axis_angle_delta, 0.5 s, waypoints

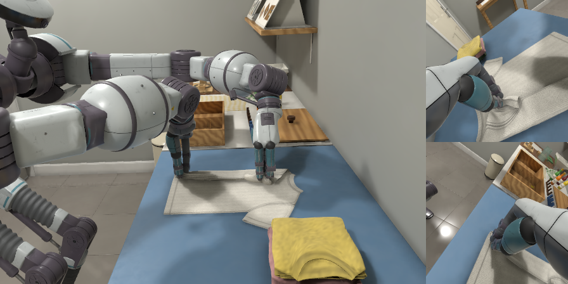R 624 -43 33, 0 -13 -99, -15 98 -13, 0, tips 21 49 154, 30 61 154, 6 61 155. L 861 -54 43, -1 1 -100, -15 99 1, 0, tips 21 -49 155, 30 -66 156, 6 -63 155. Base. Camera 911 -921 479, -19 91 -37, 98 19 -5

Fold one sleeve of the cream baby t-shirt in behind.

right position: 0.1 0.0 -0.3; rotation: -0.91 -0.42 0.00 1.6; thumb: 0.2 1.1 -0.3; index: -0.1 -0.7 -0.2; middle: 0.0 -0.3 -0.2
left position: 0.1 -0.4 -0.8; rotation: -0.90 -0.44 0.06 0.6; thumb: 0.1 -1.3 -0.4; index: 0.0 1.0 -0.3; middle: 0.0 0.3 -0.2
base: 0.0 0.0 0.0
